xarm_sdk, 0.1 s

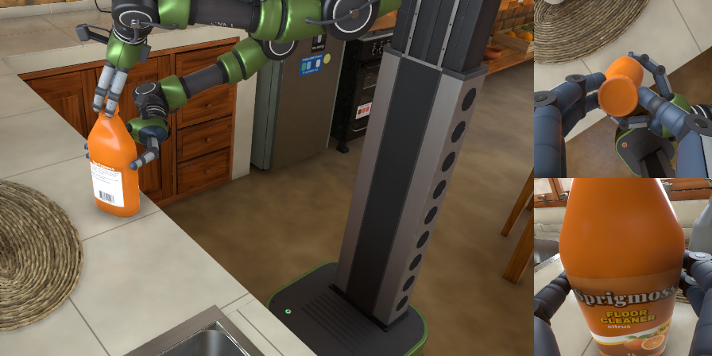R 702 -186 1027, 91 41 -8, 41 -91 0, 90, tips 0 -53 145, 12 54 147, -12 54 147. L 702 -190 1146, 27 -21 -94, -63 -78 0, 30, tips 0 21 144, 12 -25 146, -12 -27 147. Camera 1072 636 1556, -59 -60 -54, -75 66 9
right.set_servo_cartesian([702.1, -186.1, 1027.4, -179.9, -85.2, 23.9])
right.set_gripper_position(609)
right.move_thumb(0.0, -53.2, 145.3)
right.move_index(11.5, 54.2, 146.6)
right.move_middle(-11.5, 54.4, 146.6)
left.set_servo_cartesian([702.0, -189.5, 1146.1, -179.8, -20.0, -39.0])
left.set_gripper_position(200)
left.move_thumb(0.0, 20.8, 144.4)
left.move_index(11.5, -24.8, 146.2)
left.move_middle(-11.5, -27.0, 146.5)

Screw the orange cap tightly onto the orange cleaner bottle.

right.set_servo_cartesian([701.1, -186.4, 1027.3, -178.8, -85.2, 22.8])
right.set_gripper_position(510)
right.move_thumb(0.0, -15.5, 140.5)
right.move_index(11.5, 22.8, 144.6)
right.move_middle(-11.5, 22.0, 144.6)
left.set_servo_cartesian([702.0, -187.7, 1146.6, -180.3, -19.9, -48.3])
left.set_gripper_position(99)
left.move_thumb(0.0, 21.8, 144.4)
left.move_index(11.5, -23.8, 146.2)
left.move_middle(-11.5, -26.0, 146.5)
